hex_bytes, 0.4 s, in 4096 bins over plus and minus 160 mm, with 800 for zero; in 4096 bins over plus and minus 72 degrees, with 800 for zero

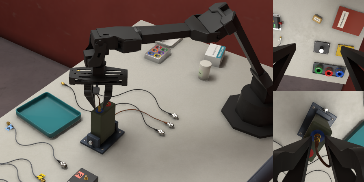R -54 779 962, 2 100 1, -100 2 -1, 19. L -300 615 437, 6 100 4, -48 7 -88, 66. Camera 1734, 4 60 80, 100 -6 0

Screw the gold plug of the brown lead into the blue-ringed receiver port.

80A8108007F27FE2CAB56800800800800800800000
